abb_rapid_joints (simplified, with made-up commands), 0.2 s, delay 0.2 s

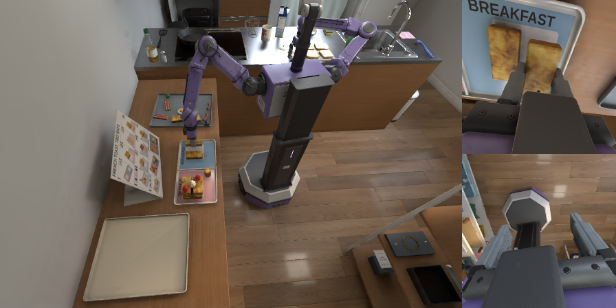R joints 151 53 54 123 -20 -105 91, 379 -191 278, 0 0 -100, 0 -100 0, 94. L joints 152 38 -101 121 71 -49 -58, -26 589 64, 0 0 -100, 98 -19 0, 43. Torso joints 669. Base. Camera -865 604 1044, 57 -17 -80, -25 -97 2
T_ROB_R: MoveAbsJ [151.1,52.6,54.2,122.8,-20.0,-105.2,90.9], v10, fine, tool0;
T_ROB_R: g_MoveTo 94.0;
T_ROB_L: MoveAbsJ [151.8,38.4,-100.6,121.4,70.8,-48.8,-58.2], v10, fine, tool0;
T_ROB_L: g_MoveTo 42.5;
Set_torso [668.8];
Set_base [0.0,0.0,0.0];

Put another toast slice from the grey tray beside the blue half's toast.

T_ROB_R: MoveAbsJ [151.1,52.5,54.2,122.8,-19.9,-105.2,90.9], v10, fine, tool0;
T_ROB_L: MoveAbsJ [152.1,41.1,-99.1,120.4,71.2,-46.4,-59.1], v60, fine, tool0;
T_ROB_L: g_MoveTo 41.4;
